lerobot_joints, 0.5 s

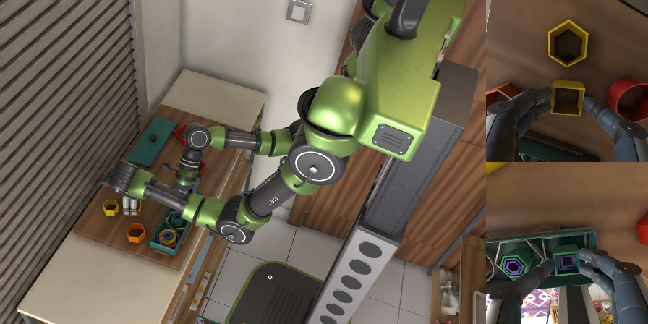R joints -34 13 87 33 -83 117, 459 86 905, 0 -3 -100, 13 -99 3, 31, tips 0 -24 145, 12 24 147, -12 24 147. L joints 5 16 80 37 -82 111, 597 191 895, -1 1 -100, 45 -89 -2, 40, tips 0 29 146, 12 -28 147, -12 -28 147. Torso joints 722. Base. Camera 6 901 2162, 22 -62 -75, -89 -44 11
{"right_j1.pos": -33.9, "right_j2.pos": 12.8, "right_j3.pos": 87.3, "right_j4.pos": 33.3, "right_j5.pos": -82.8, "right_j6.pos": 117.4, "right_grip.pos": 25, "right_thumb_x.pos": 0.0, "right_thumb_y.pos": -24.4, "right_thumb_z.pos": 145.3, "right_index_x.pos": 11.5, "right_index_y.pos": 23.9, "right_index_z.pos": 146.6, "right_middle_x.pos": -11.5, "right_middle_y.pos": 23.8, "right_middle_z.pos": 147.0, "left_j1.pos": 5.3, "left_j2.pos": 16.4, "left_j3.pos": 80.0, "left_j4.pos": 37.2, "left_j5.pos": -82.0, "left_j6.pos": 110.8, "left_grip.pos": 32, "left_thumb_x.pos": 0.0, "left_thumb_y.pos": 29.2, "left_thumb_z.pos": 145.9, "left_index_x.pos": 11.5, "left_index_y.pos": -28.3, "left_index_z.pos": 146.8, "left_middle_x.pos": -11.5, "left_middle_y.pos": -28.2, "left_middle_z.pos": 146.9, "t1.pos": 721.5, "forward.pos": 0.0, "left.pos": 0.0, "turn_left.pos": 0.0}

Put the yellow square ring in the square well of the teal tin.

{"right_j1.pos": -33.9, "right_j2.pos": 12.7, "right_j3.pos": 87.2, "right_j4.pos": 33.3, "right_j5.pos": -82.6, "right_j6.pos": 117.3, "right_grip.pos": 29, "right_thumb_x.pos": 0.0, "right_thumb_y.pos": -26.4, "right_thumb_z.pos": 145.3, "right_index_x.pos": 11.5, "right_index_y.pos": 25.9, "right_index_z.pos": 146.6, "right_middle_x.pos": -11.5, "right_middle_y.pos": 27.6, "right_middle_z.pos": 147.1, "left_j1.pos": 5.3, "left_j2.pos": 16.4, "left_j3.pos": 80.0, "left_j4.pos": 37.2, "left_j5.pos": -81.9, "left_j6.pos": 110.8, "left_grip.pos": 19, "left_thumb_x.pos": 0.0, "left_thumb_y.pos": 19.1, "left_thumb_z.pos": 142.7, "left_index_x.pos": 11.5, "left_index_y.pos": -21.3, "left_index_z.pos": 144.7, "left_middle_x.pos": -11.5, "left_middle_y.pos": -21.2, "left_middle_z.pos": 144.9, "t1.pos": 721.4, "forward.pos": 0.0, "left.pos": 0.0, "turn_left.pos": 0.0}
